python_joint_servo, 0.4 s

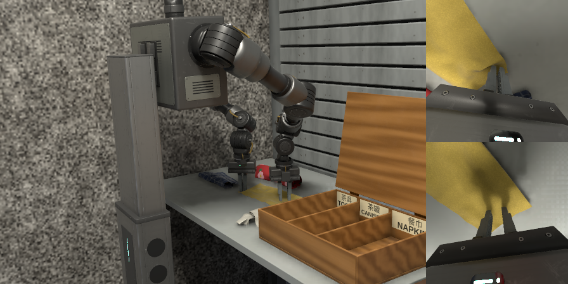R joints 61 -5 -110 57 -59 -16 91, 461 -6 18, 0 1 -100, 89 -46 0, 22. L joints 55 27 -103 89 -60 -31 16, 400 197 14, 0 1 -100, -75 66 0, 5. Torso joints 929. Base. Camera -636 -1492 639, 46 86 -21, 87 -48 -6
right.servo_j([1.056, -0.087, -1.922, 0.998, -1.036, -0.272, 1.580])
right.gripper.move(0.022)
left.servo_j([0.958, 0.466, -1.791, 1.557, -1.043, -0.536, 0.283])
left.gripper.move(0.005)
torso.move(0.929)
base.move(0.000, 0.000, 0.000)

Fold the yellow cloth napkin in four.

right.servo_j([1.053, -0.093, -1.924, 0.982, -1.031, -0.267, 1.572])
left.servo_j([0.957, 0.465, -1.792, 1.552, -1.039, -0.535, 0.279])
left.gripper.move(0.008)
